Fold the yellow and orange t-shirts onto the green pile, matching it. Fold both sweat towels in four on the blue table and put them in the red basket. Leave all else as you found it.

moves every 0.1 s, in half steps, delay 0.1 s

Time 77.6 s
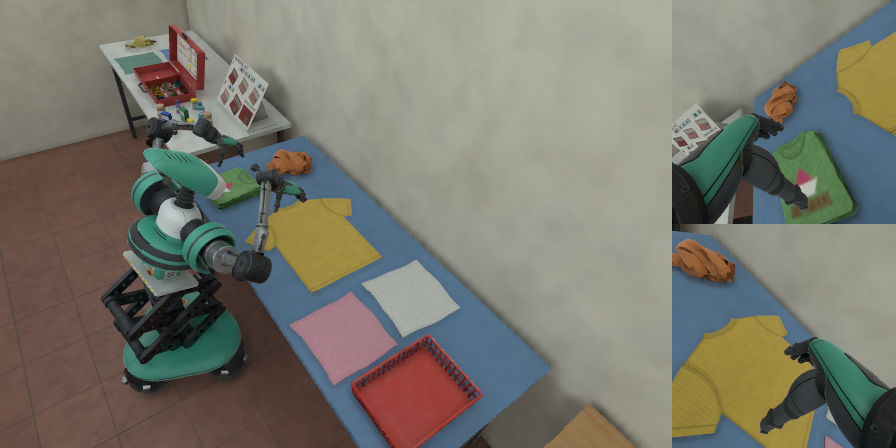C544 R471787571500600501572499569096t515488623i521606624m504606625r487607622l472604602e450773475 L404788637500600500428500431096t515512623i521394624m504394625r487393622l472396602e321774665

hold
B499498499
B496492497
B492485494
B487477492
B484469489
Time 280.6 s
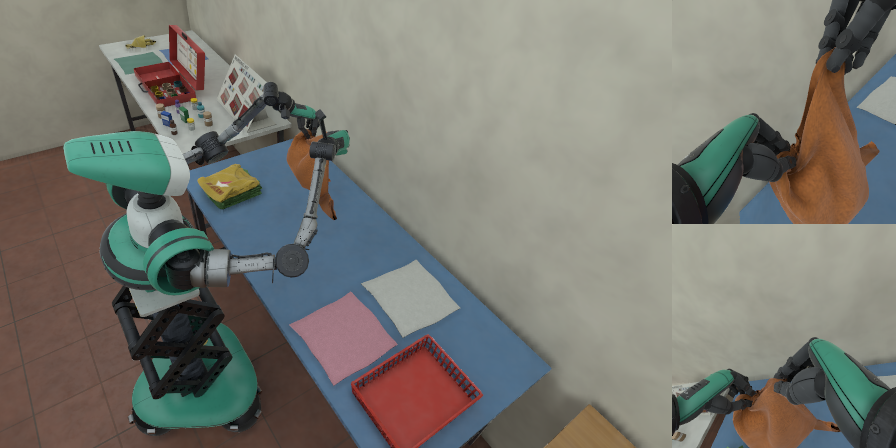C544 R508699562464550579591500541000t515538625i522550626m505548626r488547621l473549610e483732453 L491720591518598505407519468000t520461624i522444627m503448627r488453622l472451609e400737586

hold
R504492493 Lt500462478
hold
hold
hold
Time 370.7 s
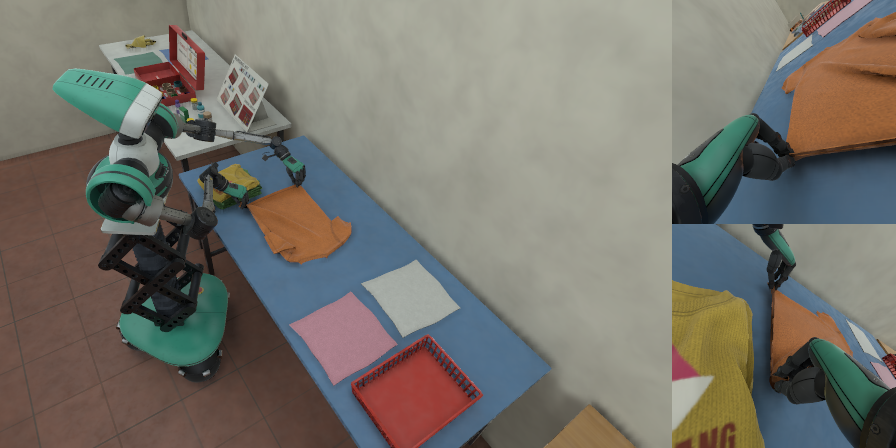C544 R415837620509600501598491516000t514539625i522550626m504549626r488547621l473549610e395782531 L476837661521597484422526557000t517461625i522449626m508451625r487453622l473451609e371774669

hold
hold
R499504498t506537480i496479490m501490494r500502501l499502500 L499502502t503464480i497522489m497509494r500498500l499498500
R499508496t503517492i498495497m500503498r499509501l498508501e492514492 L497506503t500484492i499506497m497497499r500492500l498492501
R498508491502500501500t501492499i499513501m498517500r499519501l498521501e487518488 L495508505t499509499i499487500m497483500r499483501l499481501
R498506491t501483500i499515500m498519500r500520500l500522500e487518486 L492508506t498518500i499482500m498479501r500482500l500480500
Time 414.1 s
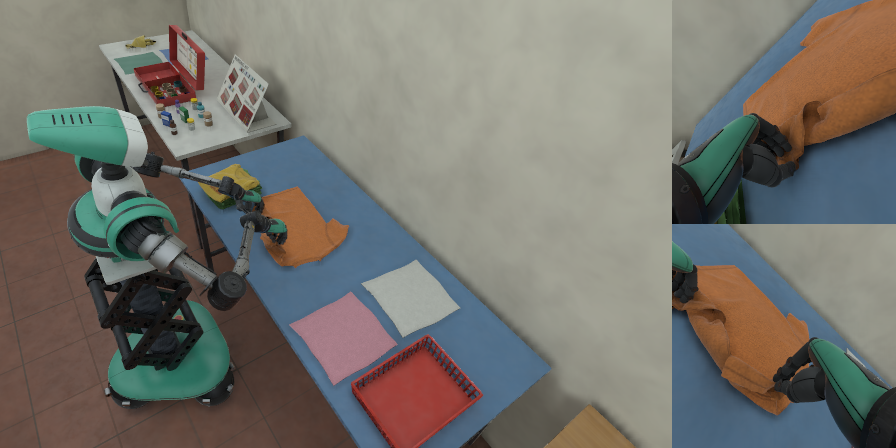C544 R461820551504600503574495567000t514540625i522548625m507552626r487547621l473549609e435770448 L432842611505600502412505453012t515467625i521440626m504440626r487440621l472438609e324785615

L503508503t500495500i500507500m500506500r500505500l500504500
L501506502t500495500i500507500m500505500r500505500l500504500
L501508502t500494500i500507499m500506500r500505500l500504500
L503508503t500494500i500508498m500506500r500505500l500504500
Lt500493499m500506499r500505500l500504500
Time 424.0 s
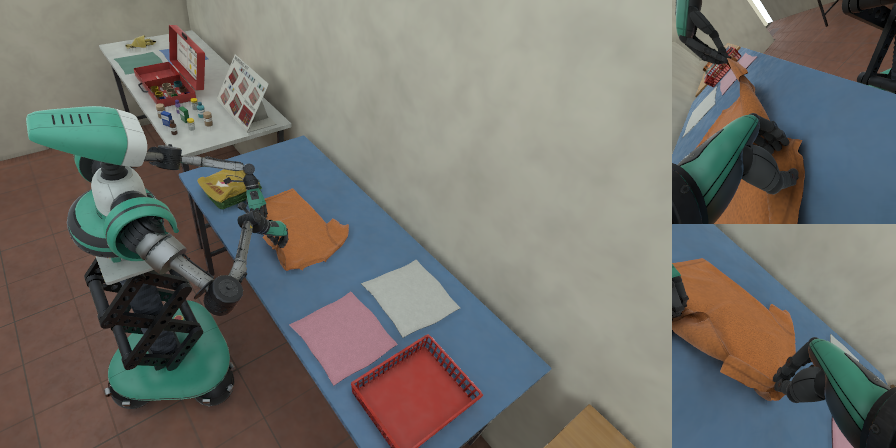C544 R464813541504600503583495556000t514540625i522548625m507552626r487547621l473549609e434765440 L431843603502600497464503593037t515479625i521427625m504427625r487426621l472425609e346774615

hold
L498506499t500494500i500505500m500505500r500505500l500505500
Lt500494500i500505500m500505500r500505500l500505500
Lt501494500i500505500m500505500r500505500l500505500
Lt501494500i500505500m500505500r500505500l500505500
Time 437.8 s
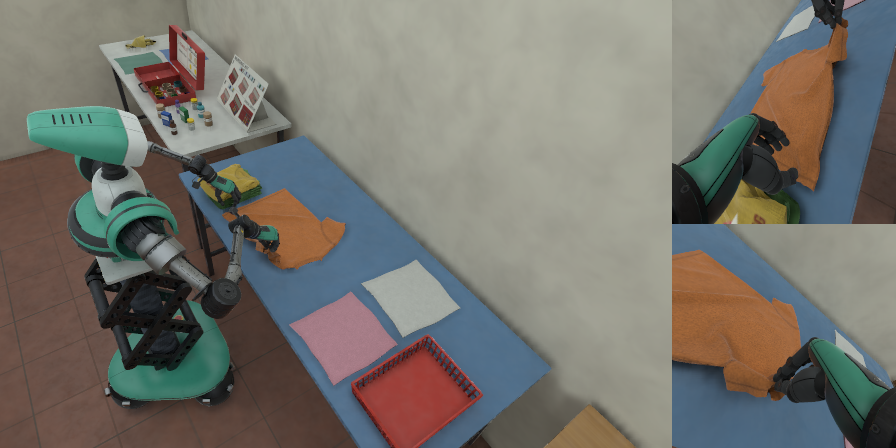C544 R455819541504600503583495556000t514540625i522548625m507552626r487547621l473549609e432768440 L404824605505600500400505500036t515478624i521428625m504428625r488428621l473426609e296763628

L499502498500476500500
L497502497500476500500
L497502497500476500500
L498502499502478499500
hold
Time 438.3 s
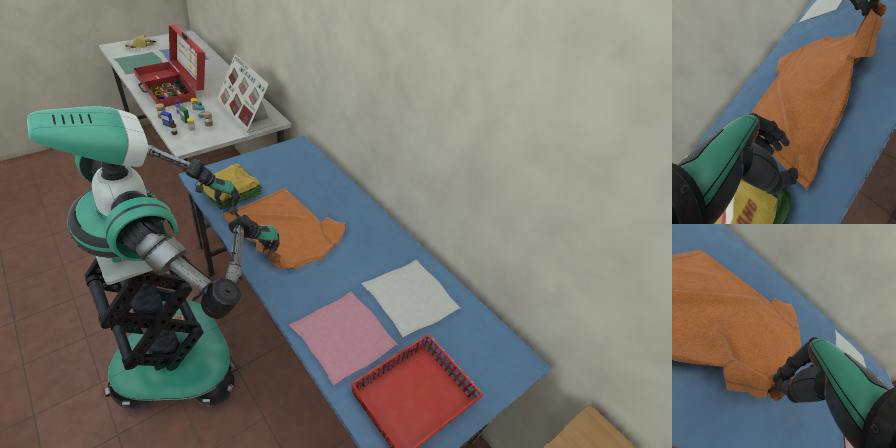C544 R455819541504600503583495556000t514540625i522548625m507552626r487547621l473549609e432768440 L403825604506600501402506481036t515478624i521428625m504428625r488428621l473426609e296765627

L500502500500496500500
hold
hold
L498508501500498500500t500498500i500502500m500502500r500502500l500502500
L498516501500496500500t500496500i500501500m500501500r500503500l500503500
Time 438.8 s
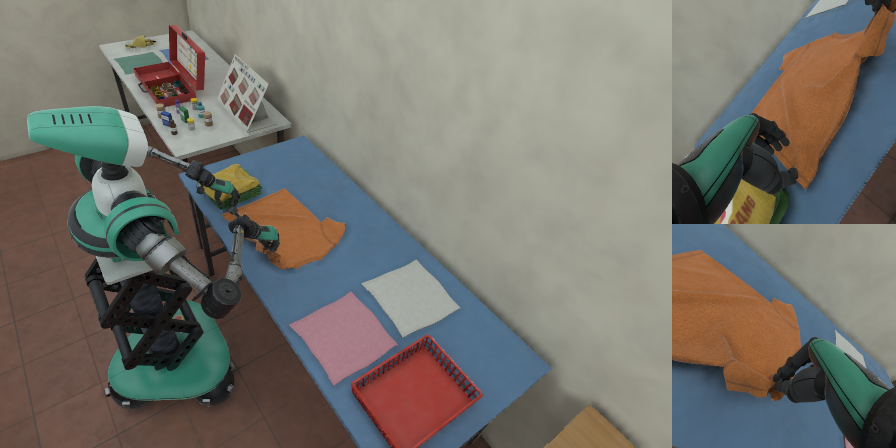C544 R455819541504600503583495556000t514540625i522548625m507552626r487547621l473549609e432768440 L403826604506600501402506479035t515478624i521429625m504428625r488428621l473426609e296766627

L498524501499494502500t501485497i500507499m500504499
L499526502499494502500t500499500i500501500m500501500
L499528504499494502500t501490498i500506499m500504500
L499528504502494501500t499506502i500498501m500500501
L499528504502494501500
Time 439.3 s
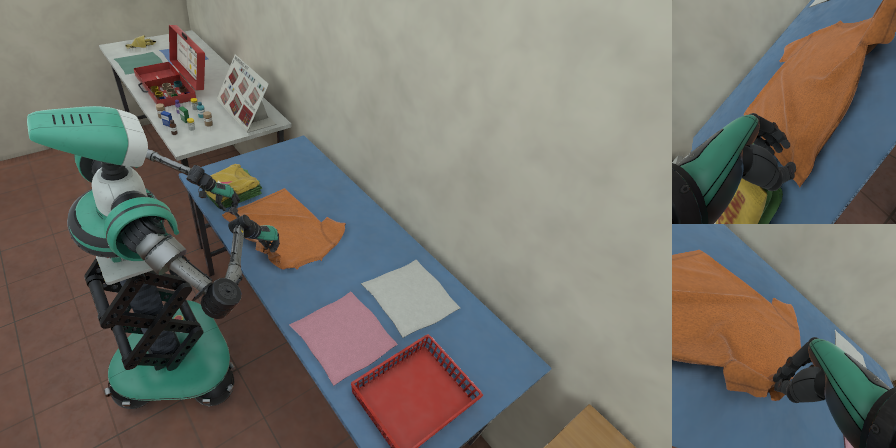C544 R455819541504600503583495556000t514540625i522548625m507552626r487547621l473549609e432768440 L403832605504600501404504474020t516468623i521434625m504432625r488431621l473428609e297769626

L499530504499494502500
L499528504499494502500
L499526504500494500500t500501500
L499524504500494500500
L499520502500496500500
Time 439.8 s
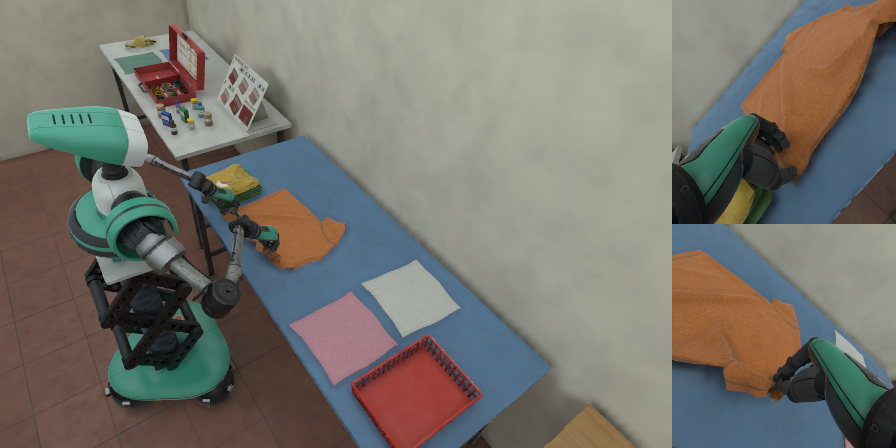C544 R455819541504600503583495556000t514540625i522548625m507552626r487547621l473549609e432768440 L403840606503600501405503469029t515475625i521431626m504431625r488431621l473428609e298773624

L499512502
L500504500
hold
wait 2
L500502500
L500506500
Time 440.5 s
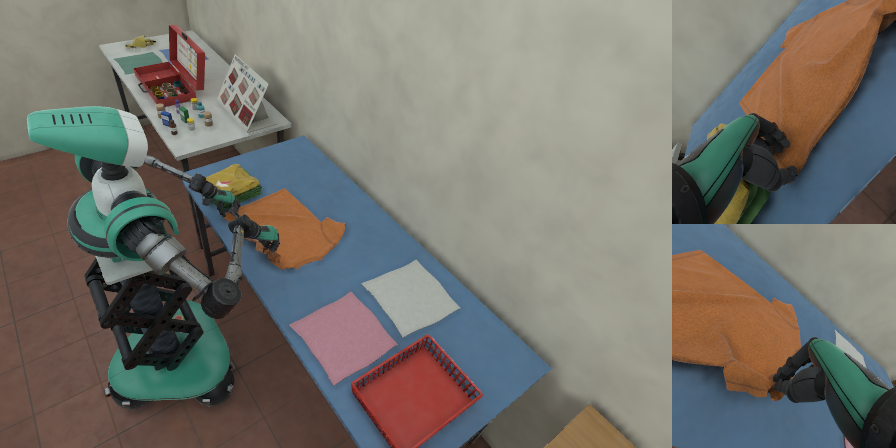C544 R455819541504600503583495556000t514540625i522548625m507552626r487547621l473549609e432768440 L403841606503600501405504468029t515475625i521431626m504431625r488431621l473428609e298774623

L500508500
L500508500
L500506500
L500508500
L498508499
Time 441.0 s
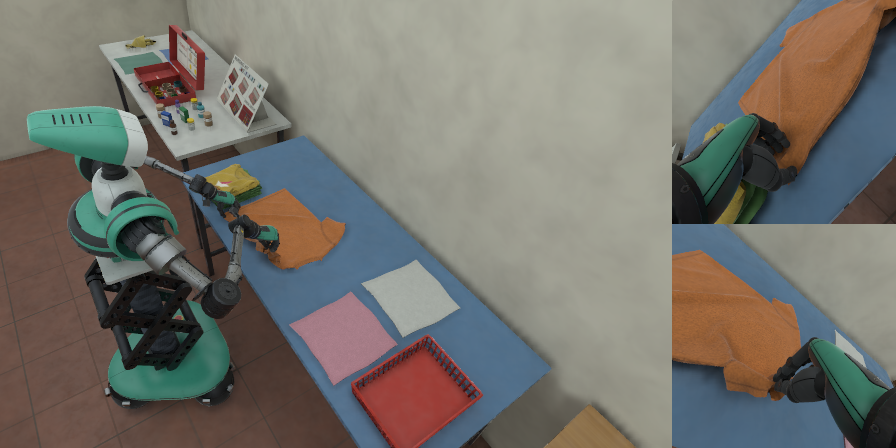C544 R455819541504600503583495556000t514540625i522548625m507552626r487547621l473549609e432768440 L403843606504600501405504468030t514476625i521431626m504431625r488431621l473428609e298774623

L498508499
Lt501500500
Li500501500
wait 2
L500506500t501495500i500506500m500505500r500505500l500505500
L502506501
L503506503t501495500i500506500m500505500r500505500l500505500
L503506503t500495500i500506500m500505500r500505500l500505500
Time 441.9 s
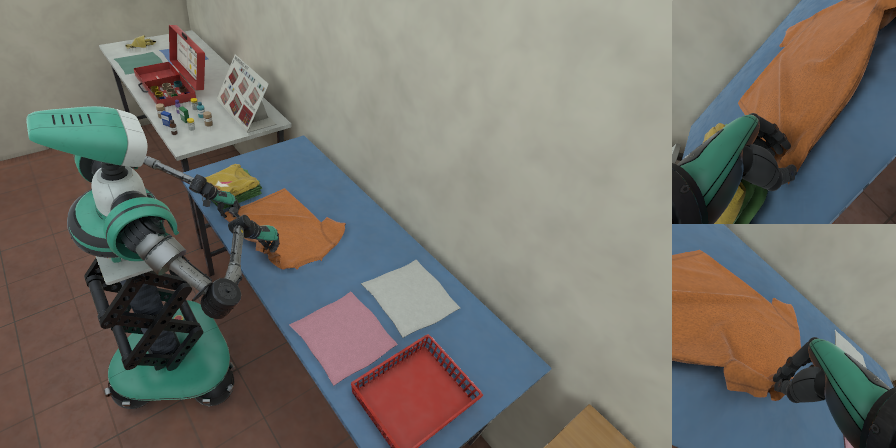C544 R455819541504600503583495556000t514540625i522548625m507552626r487547621l473549609e432768440 L404843607503600501405504468020t515471624i521437626m504436625r488436621l473433610e299775623

L503508503i500506500m500505500r500505500l500506500
L503506503t500496500i500507500m500505500r500505500l500506500
L503506503t500495500i500507500m500505500r500505500l500506500
L503508503t500495500i500507499m500505500r500505500l500506500
L504508501t500495500i500508499m500506500r500505500l500506500
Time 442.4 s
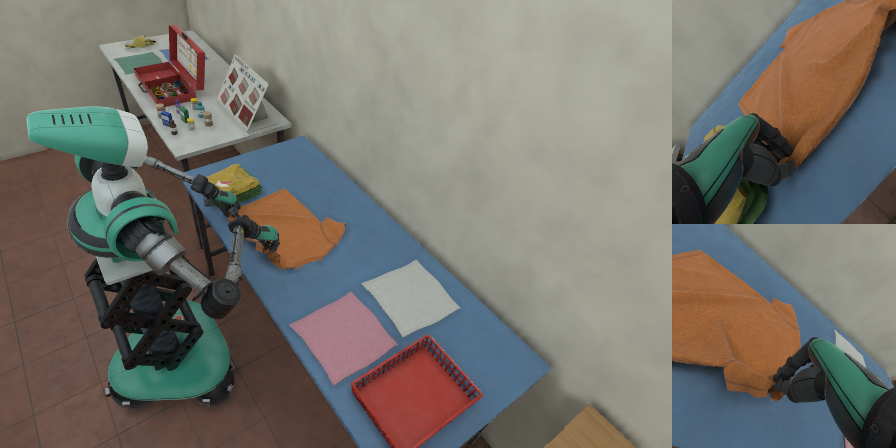C544 R455819541504600503583495556000t514540625i522548625m507552626r487547621l473549609e432768440 L405843607504600501405504468007t515466625i521445626m504443626r488443622l473442610e300775623

L502506501t500494500i500507499m500506500r500505500l500506500
L501506502t500493500m500506500r500505500l500506500
Lt500498499m500506499r500505500
L499508502t501486496i499507498m500504498r500505500
Lt503471489i498514494m501507496
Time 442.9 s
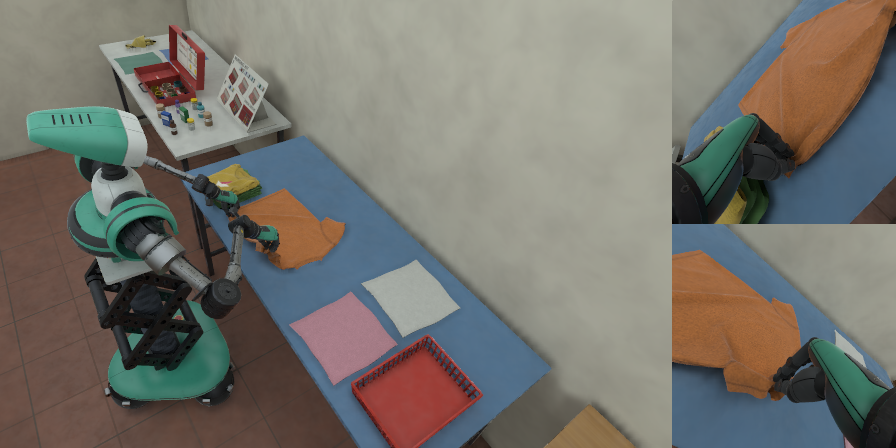C544 R455819541504600503583495556000t514540625i522548625m507552626r487547621l473549609e432768440 L406842607504600501405504468001t515466626i521451625m504449626r488451622l472450610e301775623

Lt505458479i497521489m501510494
Lt506455475i498525487m501512493
Li498525487
Lt507459477
hold
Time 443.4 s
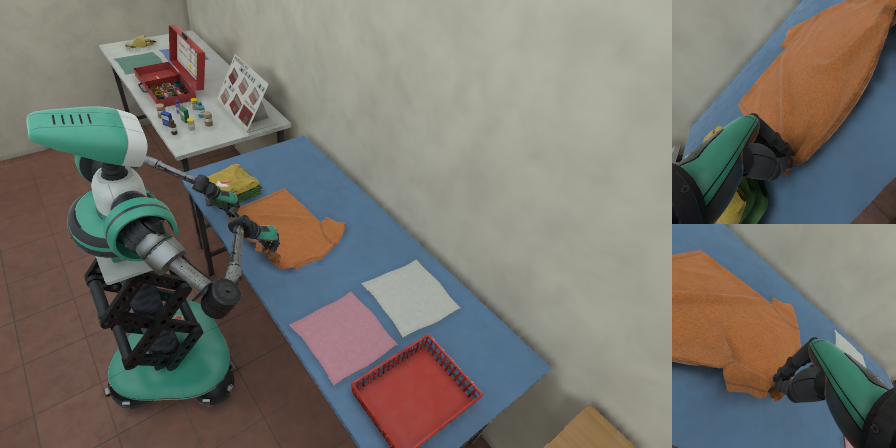C544 R455819541504600503583495556000t514540625i522548625m507552626r487547621l473549609e432768440 L406843607504600501405504468000t514460625i522449626m502452625r488453622l472451610e301775623

Lt507459477
hold
Lm503510495
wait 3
L498504499
R503494503 L500492500
R504488507 L500480500499498502500
R508486510 L503470503
R508488510 L503468503
R511488511501498498500 L505470503
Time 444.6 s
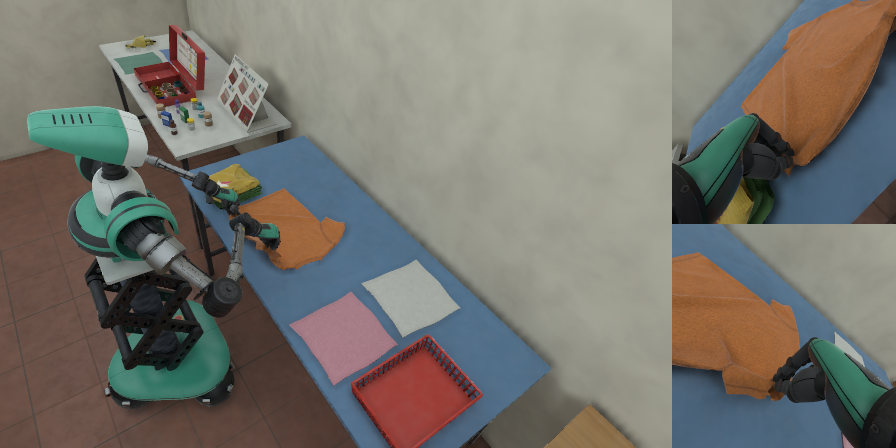C544 R457817542504600503583495556000t514540625i522548625m507552626r487547621l473549609e433768441 L406838608503600501406503467000t514459624i522449626m502452625r488453622l472451610e301774624

R513488514 L507474504
R520490520 L509476506500498500500
R525492523e511498521 L512476509
R530492527502500499500 L517478513500496500500
R532492527 L519482515
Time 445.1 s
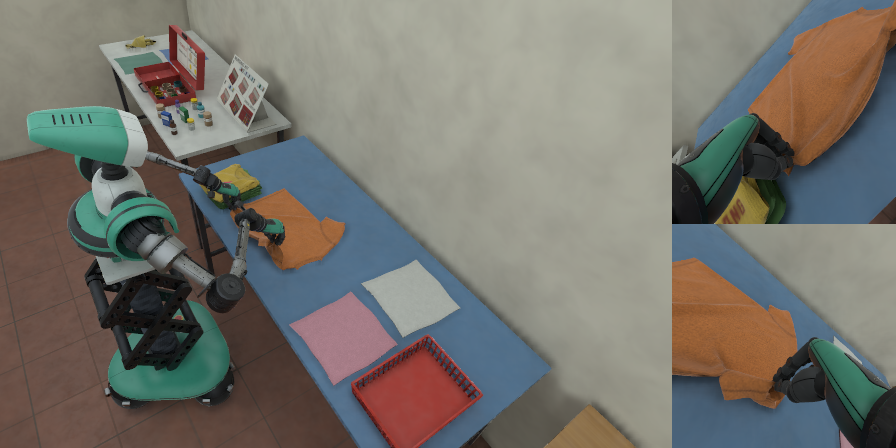C544 R462814548505600503582494556000t514540625i522548625m507552626r487547621l473549609e435768446 L409832610503600501406503465000t514459624i522449626m502452625r488453622l472451610e302773625

R534496528 L519490513500496500500
R534500528503500497500 L519494513
R534510528 L519500513501496498500
R532516527501502496500 L519502515
R530522527501502496500 L519504513501496498500
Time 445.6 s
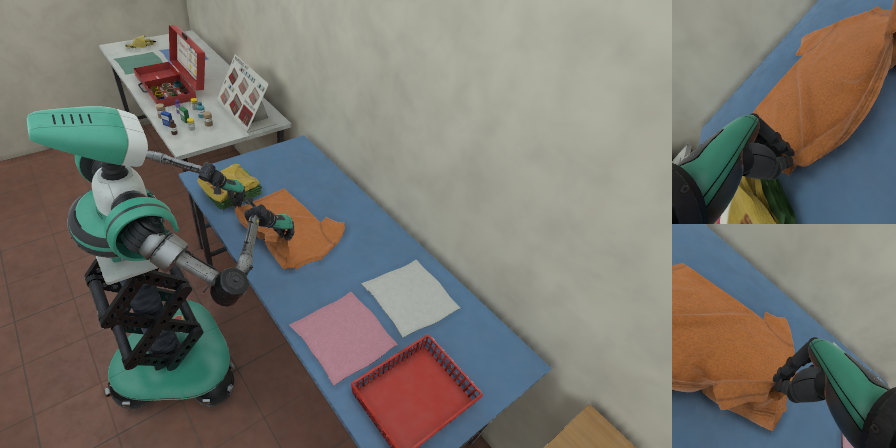C544 R471816555507600505582492556000t514540625i522548625m507552626r487547621l473549609e436770453 L414831613503600501407504463000t514459624i522449626m502452625r488453622l472451610e306774624

R530524527503500497500 L519504513501496498500
R529526524503500497500 L515504512502496499500
R527526524503500497500 L514504510
R523528521503500497500 L512508509501498498500
R524528519503500497500 L512512509501498498500
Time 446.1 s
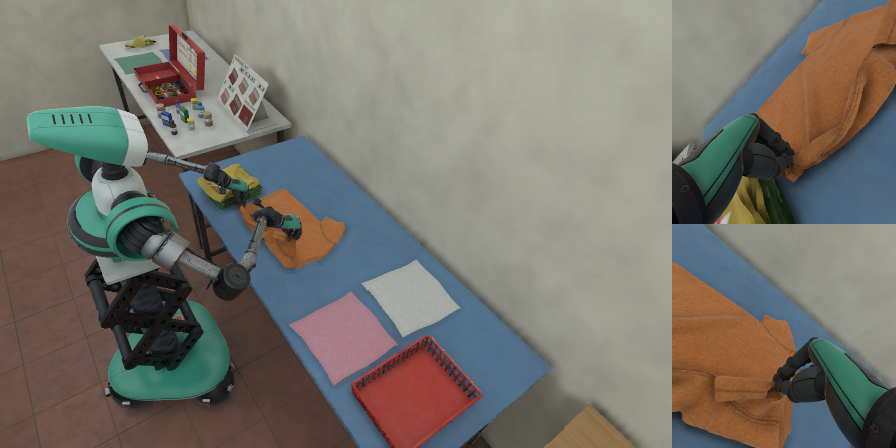C544 R478823561509599506582489556000t514540625i522548625m507552626r487547621l473549609e436774460 L418832617504600502408505460000t514459624i522449626m502452625r488453622l472451610e309776623

R520528518503500497500 L509514506501498498500
R518528517503500497500 L507512506
R514528516501500496500e499504518 L505512505501498498500
R513528514 L507512504
R511526511 L505512503
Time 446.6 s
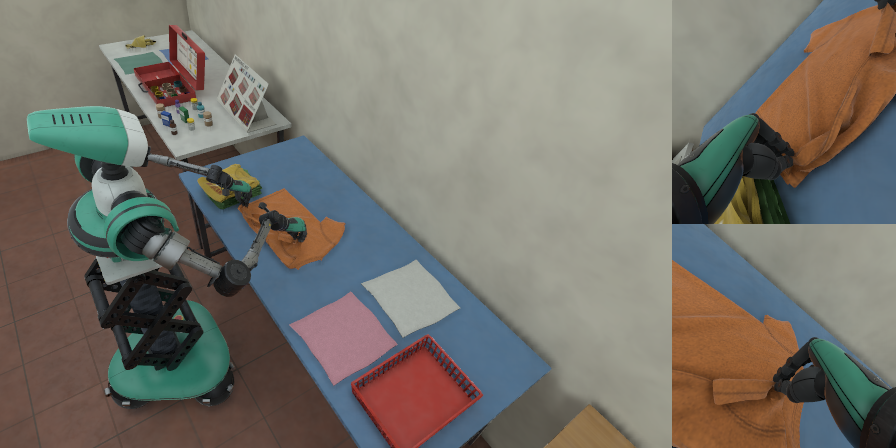C544 R483830565511599507582486556000t514540625i522548625m507552626r487547621l473549609e435775466 L420835618506600503409506459000t514459624i522449626m502452625r488453622l472451610e311778622

R510528509 L505512503
R506526508 L503512503
R506524508 L502512501
R503516505 L502506501
L500502500
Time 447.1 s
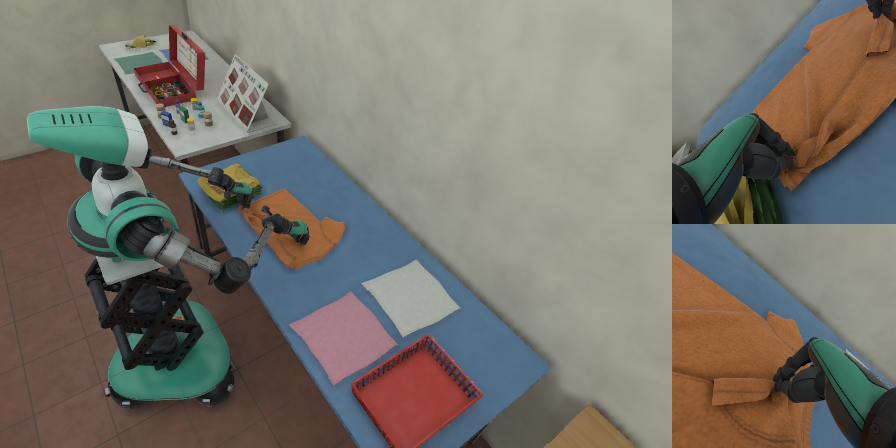C544 R485836567511599507582486556000t514540625i522548625m507552626r487547621l473549609e434777469 L421838619506600503409506459000t514459624i522449626m502452625r488453622l472451610e312779621

hold
hold
hold
R501500502i496479489 L501500502i496525487r500499500
R503502503t504530485i497488494m497494496r500506501l499506501 L503500503t504472486i498516493m502504497r499495500l499495500
R503502505t502505496i499507500m498507499r500511501l498513501 L505500503t502497496i499497498m502489500r498486501l498485501
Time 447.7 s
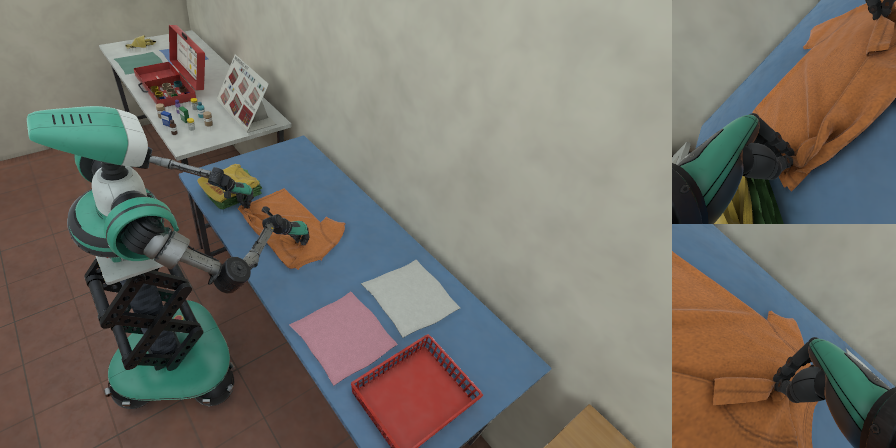C544 R485837568512599508582486556000t514540625i522548625m506552625r487548621l472550609e434778470 L421838619506600503409506459000t513459624i520448626m502451625r488452622l472450610e312779621

R503502505502500501500t501486499i499520500m498516500r499520501l499519501 L505502503500502500500t502515500i501485500m501481501r499476502l499477500
R505504505t502482500i499519501m499517501r501515500l501516500 L506502502t502519501i503483500m502485500r500483500l501484500
R505504503t501482501i499516499m499512500r501509499 L506502502t501519501i502485499m501487500r501492499l501493499
R503504503t500493501i500506500m500504500r501505499l501505499 Lt500507500i501494499m501494500r501498499l501498499
R503502503501502498500t500499500i500501500r500503500 L503500503t500501500i500500499m500498500
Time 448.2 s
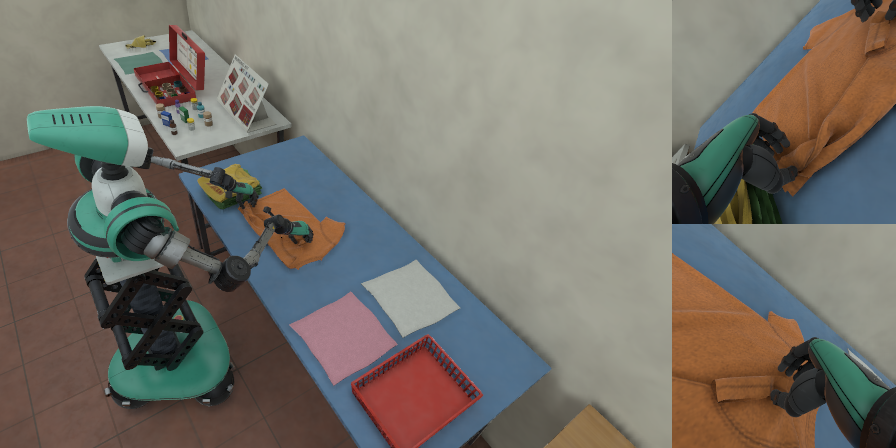C544 R486838569511599508582486556033t515523624i521571625m504571625r488568621l472571610e434778471 L423839620506600503409506460034t515478624i521429625m504429625r487431622l472429609e313779621

Li500501500
hold
hold
R506502508 L507502506501502498500
R512504516 L515502512503502497500
R517504521499498502500 L523502516503502497500
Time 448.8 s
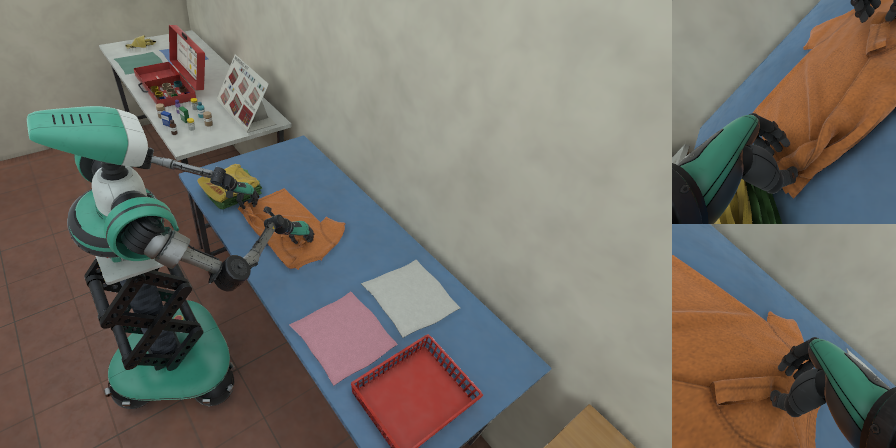C544 R488838570512599509582485555032t515524624i521570626m504570625r488570622l472572609e434778474 L424839621507600503408508461032t515477624i521430625m504430625r487430622l472428609e314779621

R519504522 L522502518501502496500e516496502
R521502522 L524500519501504496500
R521502522 L524500519501504496500
R523500521500498500500 L528500520501504496500
R525498523500494500500 L529498522501504498500
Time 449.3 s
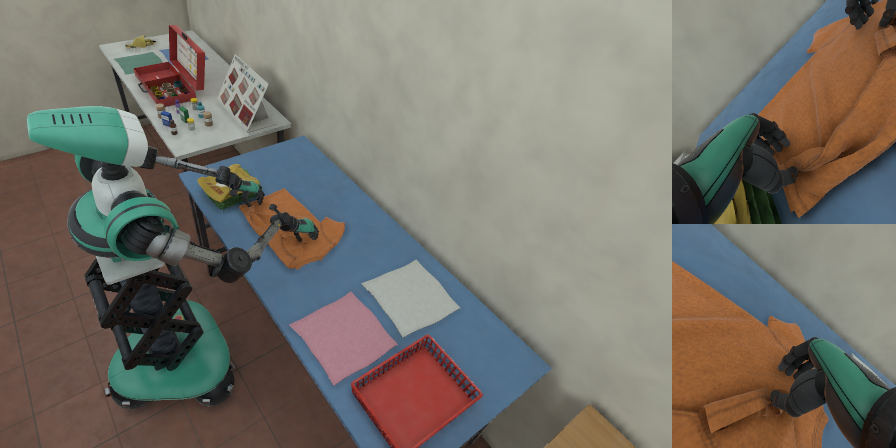C544 R492839575511599508582486556032t515524624i521570626m504570625r488570622l472572609e434777482 L430840625510599504408510463032t515477624i521430625m504430625r487430622l472428609e319779621

R527498524501494498500 L533496523500504500500
R527496524501494498500 L533496525500504500500
R525494523501494498500 L533494525
R523490521501492498500 L529488524500504500500
R522482520502492499500 L529478522
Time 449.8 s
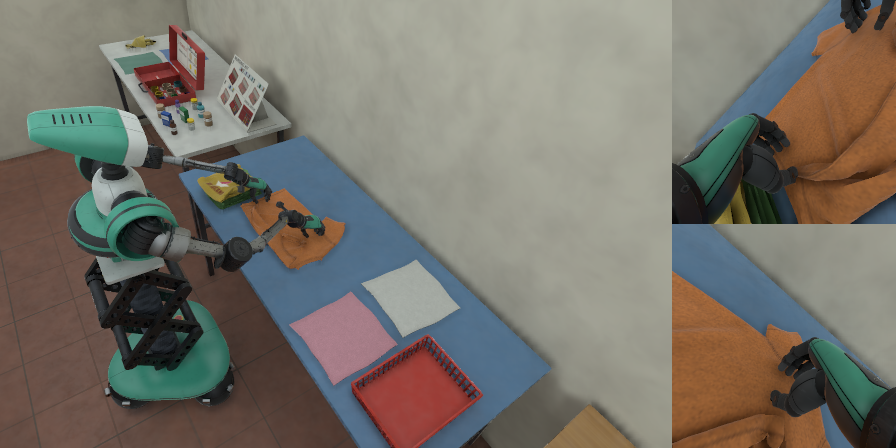C544 R499839581511599509579486560032t515524624i521570626m504570625r488570622l472572609e433773491 L438839632510599504407511466032t515477624i521430625m504430625r487430622l472428609e327777621

R520472518503492497500 L527472524501504498500
R518466517503492497500 L524468519
R515466514503492497500 L517464515500504500500
R512470509503492497500 L511466507
R512474503503490497500 L506470502502504501500
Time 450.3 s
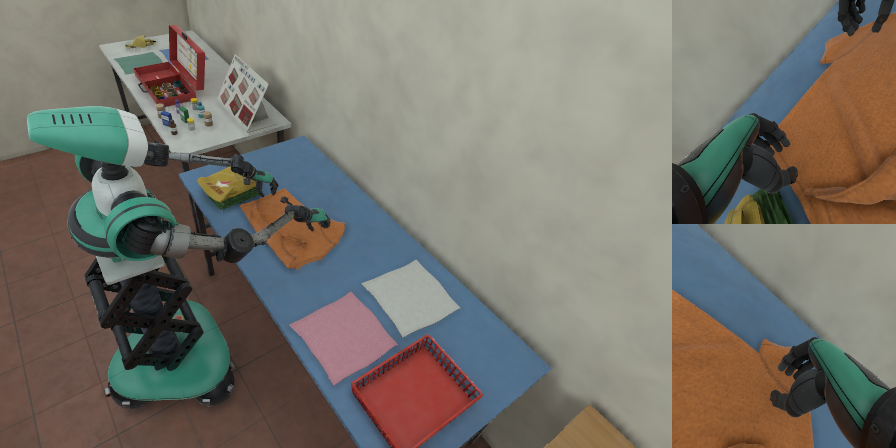C544 R504831586513598512573483566032t515524624i521570626m504570625r488570622l472572609e434769495 L444831637510599503405511469032t515477624i521430625m504430625r487430622l472428609e332774622

R516476496502488499500 L505474495
R519480491502486499500 L504474493500504500500
R520480487503486497500 L503476488
R519482484503488497500 L503478490500504500500
R513488489 L502486492
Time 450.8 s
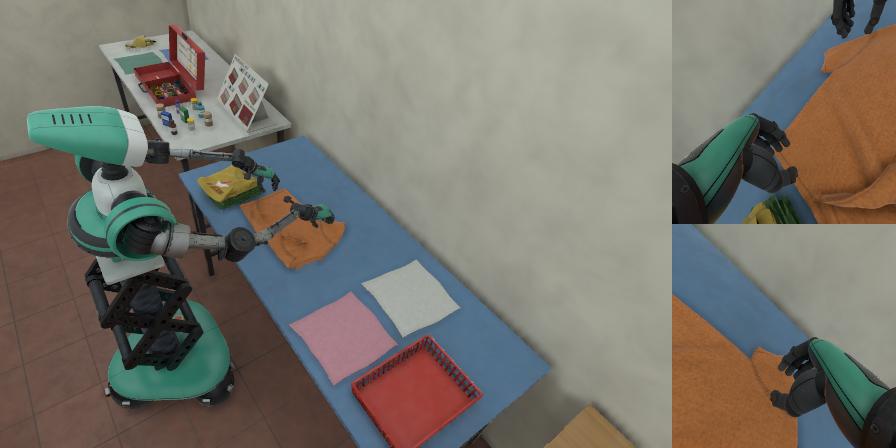C544 R508826584513598515565480573032t515524624i521570626m504570625r488570622l472572609e436767492 L445825635510599503405511472032t515477624i521430625m504430625r487430622l472428609e332772623

hold
hold
hold
hold
R498500499
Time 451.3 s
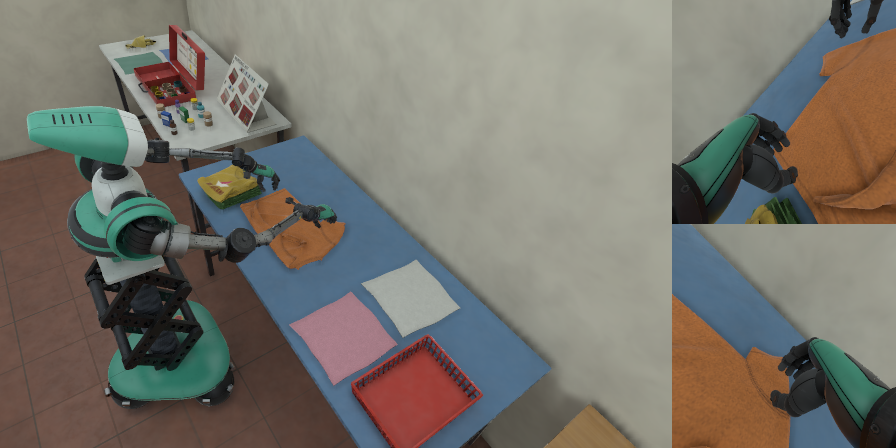C544 R509825584513598516564479574032t515524624i521570626m504570625r488570622l472572609e437767492 L445824634510599503404511473032t515477624i521430625m504430625r487430622l472428609e332772623

hold
R498500499
L500498500
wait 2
B502500501
B508502501
B516504500
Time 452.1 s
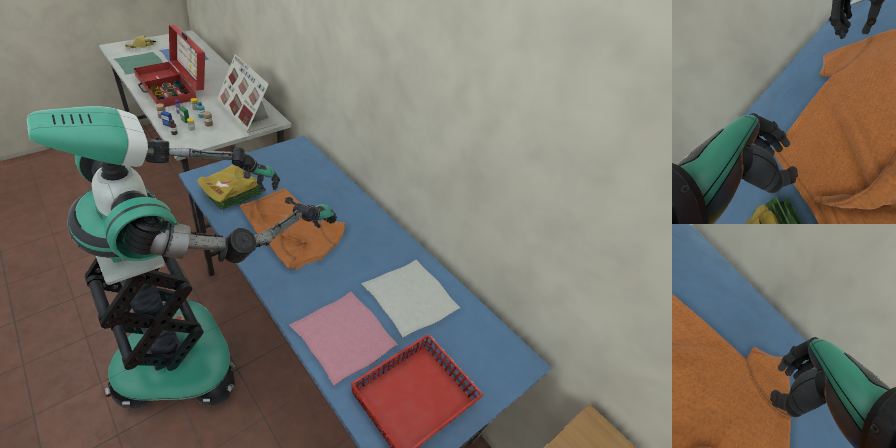C544 R509825584513598516564479574032t515524624i521570626m504570625r488570622l472572609e437767493 L446823635510599504404511473032t515477624i521430625m504430625r487430622l472428609e333772624

B523506499
B529506500
B533507500
B534508500
B533508500
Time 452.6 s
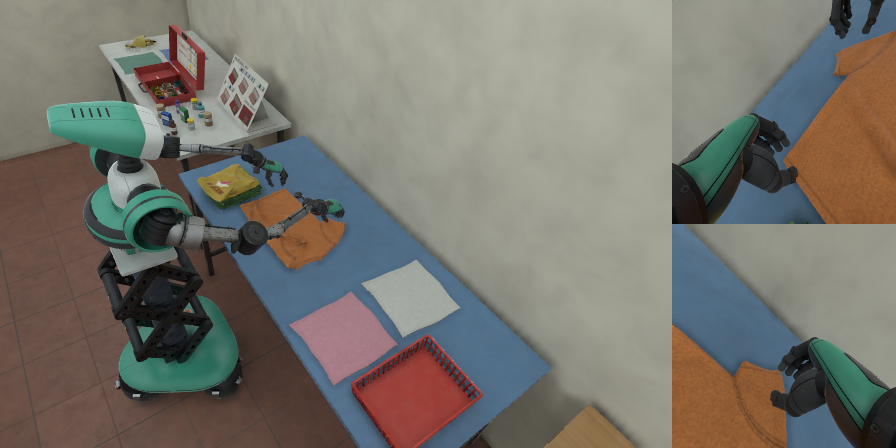C544 R521826597513598516564479574032t515524624i521570626m504570625r488570622l472572609e448767504 L458824647510599503404511473032t515477624i521430625m504430625r487430622l472428609e343772634

B529507500
B523505500
B515504500
B508502500
hold
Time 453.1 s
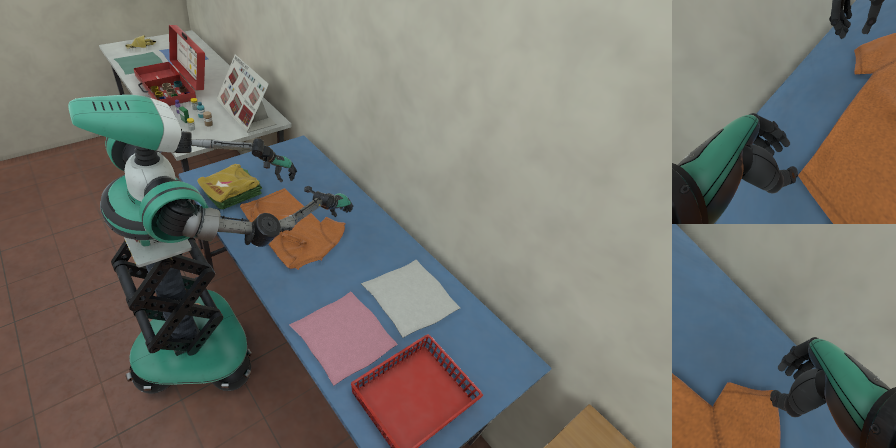C544 R527826604513598516564480574032t515524624i521570626m504570625r488570622l472572609e455767512 L464824654510599503404510473032t515477624i521430625m504430625r487430622l472428609e350772642

hold
hold
hold
hold
R500506500e496514501 L500506500e499514496
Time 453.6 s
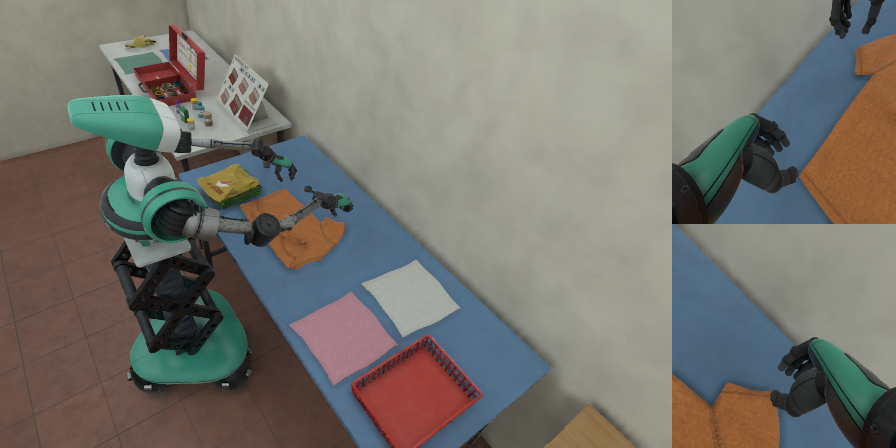C544 R527825603513598516564479574032t515524624i521570626m504570625r488570622l472572609e455767512 L464824654510599503404511473032t515477624i521430625m504430625r487430622l472428609e351772642

R498520499e491542504 L499520498e502546486
R498540499e488570505 L499540498e501574480
R500552500e488582505 L500552500e503586480
R504546501e491580504 L502548501e503582482
R502530501e493574502 L502532501e504574485
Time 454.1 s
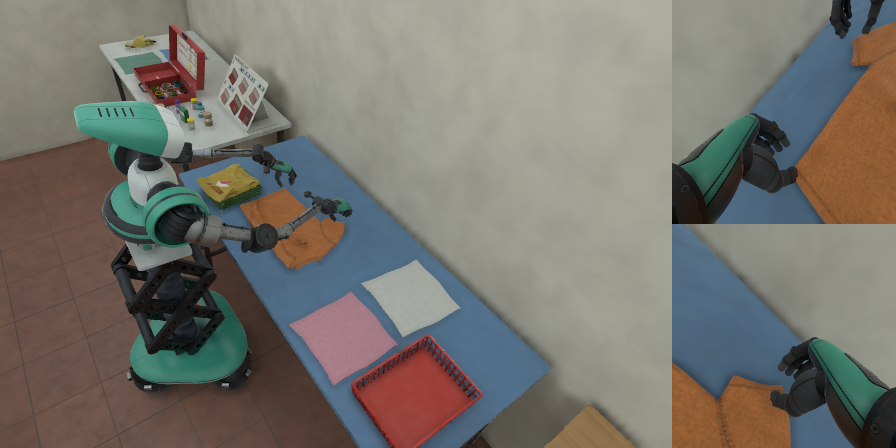C544 R527835603513598516564480574032t515524624i521570626m504570625r488570622l472572609e452783513 L464834654510599503404511473032t515477624i521430625m504430625r487430622l472428609e351789638

R502508499e491552502 L500510500e504552485
Re493524504 Le503524488
hold
hold
L500502500
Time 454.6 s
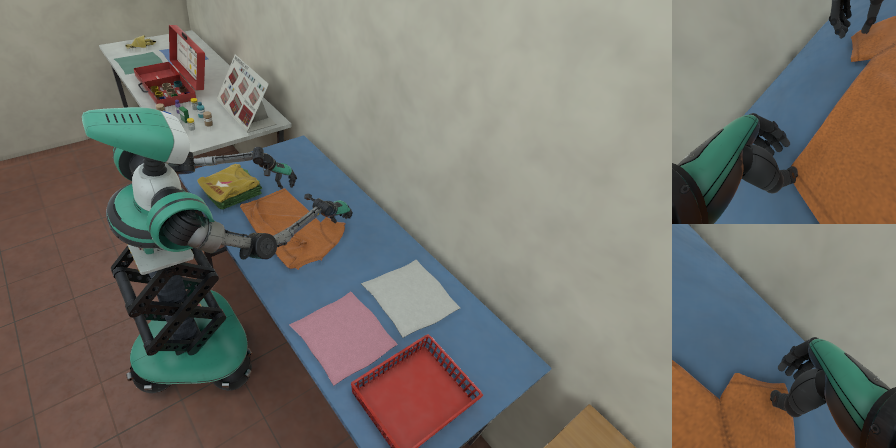C544 R527836603513598516564479574032t515524624i521570626m504570625r488570622l472572609e451789513 L464835654510599503404511473032t515477624i521430625m504430625r487430622l472428609e351795636

Rt500499500i500501500m500501500r500501500l500501500 Lt500499500
R499502498498498501500 L500502500499500502500t500497500
R497504495497496503500 L496506499t500499500i500499500
R498506493495494505500 L496510499499500504500t500497499i499500500
R496508493493494504500 L494514498498500506500t500492499i499504500m500502500
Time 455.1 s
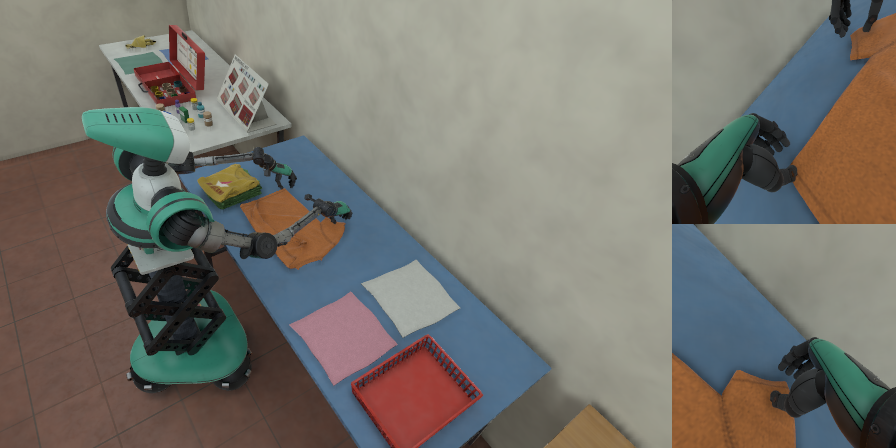C544 R527837602511598514563482576033t515523624i521571626m504571625r488571622l472573609e451789514 L463836654509600503404509473030t515474624i521429625m504430625r487430622l472428609e352795636

R495508495493494504500 L496514499498500506500t501487497i500507499m500504499
R496510493492492506500 L494514498497500505500t500504501i500500501m500500501
R496508493492492506500 L496512499497500505500i500497501
R496508493492492506500 L496512501498500506500m500498501
R493510494493494504500 L496512501498500506500
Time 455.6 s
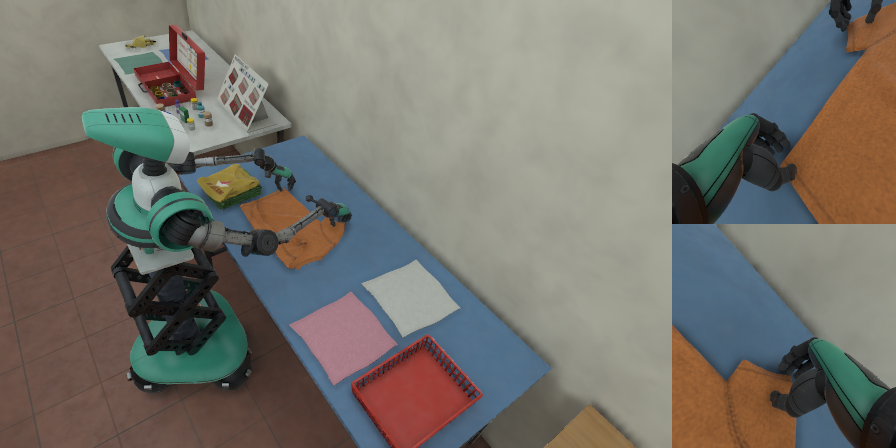C544 R525840600505600508558491581033t515523624i521571626m504571625r488571622l472573609e452786515 L462840654504600501404504473029t515475624i521431626m504431626r487430622l472428609e353795635

R495508495493494504500 L496512499499500504500
L496508499
hold
hold
L500498500
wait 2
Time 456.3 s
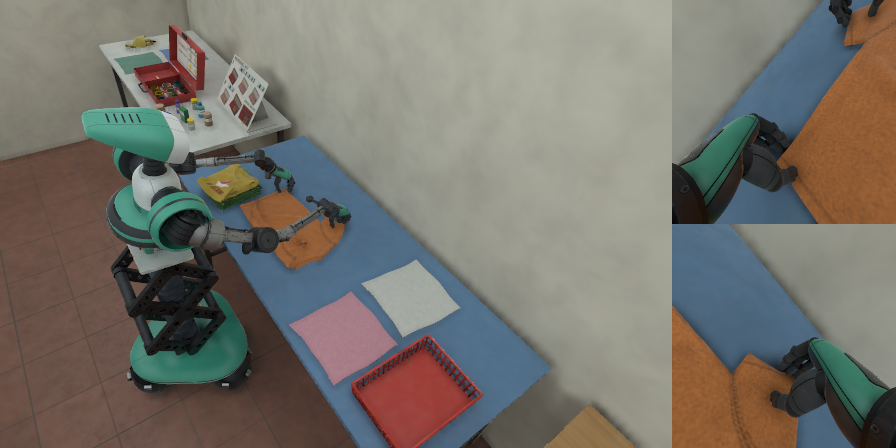C544 R525841600503600505556494582033t515523624i521571626m504571625r488571622l472573609e452785517 L461841654502600500404502473030t515476624i521430626m504430626r487430622l472428609e353795635

R501500498
hold
R501500498
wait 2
R500500500
R500504500 L500504500
R500506500 L500506500
R500506500 L500508500
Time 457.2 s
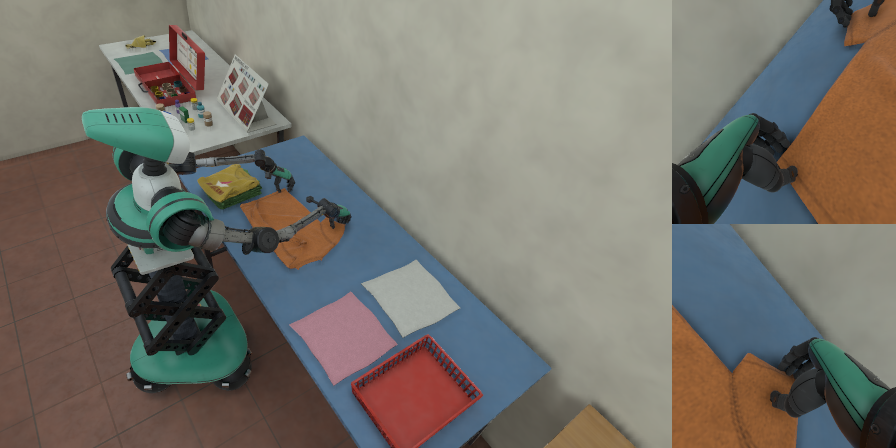C544 R525841599503600505556494582033t515523624i521571626m504571625r488571622l472573609e452785517 L461842654502600500404502473030t515476624i521430626m504430626r487430622l472428609e353796635

R500506500 L500508500
R500506500 L499508498
R500506500 L499508498
R500508500 L498510499
R500510500 L500510500499500502500
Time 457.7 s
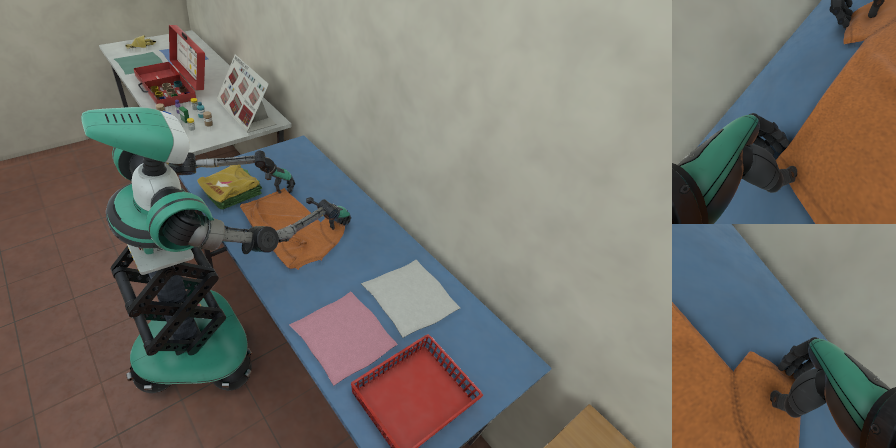C544 R525843599503600505556494583033t515523624i521571626m504571625r488571622l472573609e452785518 L461843654502600501404502473030t515476624i521430626m504430626r487430622l472428609e353796635

hold
Rt500499501 L500508500
hold
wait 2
Rt500501500i500497500m500498500r500498500l500498500 Lt500499501i500503500m500502500r500502500l500502500
R501510498t500505500i500494500m500495500r500495500l500495500 L498508499t500495501i500506500m500506500r500506500l500505500
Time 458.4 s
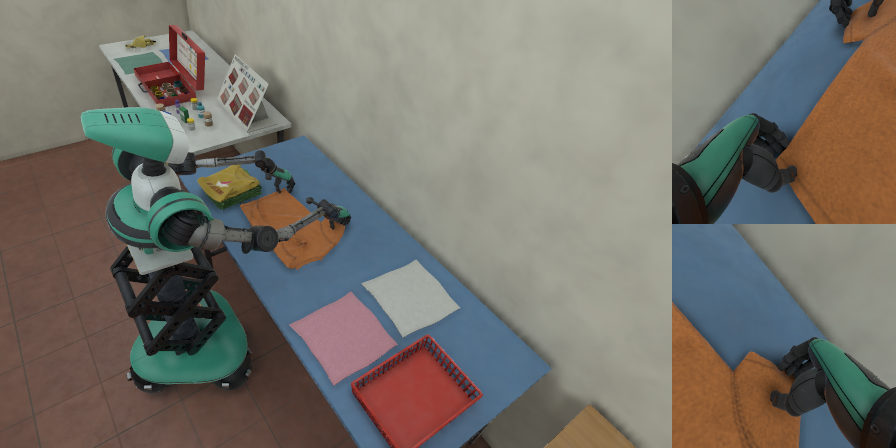C544 R525843599503600505556494582032t515524625i521570626m504571625r488571622l472573609e452785518 L461843654501600500404501473029t515475624i521431626m504431626r487430622l472428609e354796635

R499508496i500494500m500495500r500495500l500495500 L496510499t500495500i500506500l500505500
R497508495t500505500i500494500m500495500r500495500l500495500 L494510498t500493500i500506500m500506500r500506500l500505500
R497510495t500505500i500494500m500495500r500495500l500495500 Lt501493500i500506500m500506500r500506500l500505500
R497510495t500505500i500494500m500495500r500495500l500495500 L494510500i500507500m500506500r500506500l500505500
R497510495i500494500m500495500r500494500l501495500 L494510500t501493499i500507499m500506499r500506500l500505500
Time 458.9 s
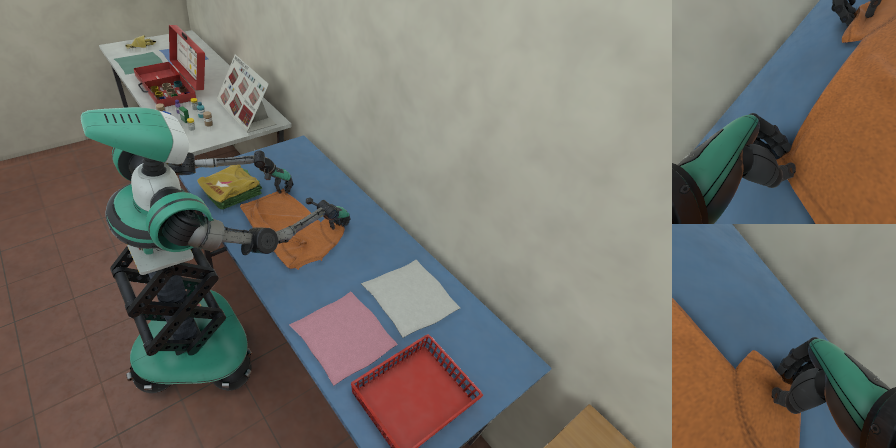C544 R524843598503600505556494582018t515530624i521561626m504563625r488563622l472565609e452786516 L460843653501600500404502473013t514468625i521440626m504440626r487440622l472436609e352796635

R497510495t500504500i500494500m500495500r500494500l501495500 L494510500t501493499i500507499m500506499r500506500l500505500
R497510495t500504500i500493500m500495500r500494500l500495500 L496508499i500506500m500506500r500506499l500505500
R498510493t501505500i500493499m500495500r500494500l500495500 L494508498t500495500i500505500m500505500r500506499l500505500
R498510493t501505500i500492499m500495500r500494500l500495500 L494508498t500495500i500507499m500505500r500506500l500505500
Rt501505500i500494499m500494500r500494500l500495500 Lt500494500i500506498m500506499r500505500l500505500
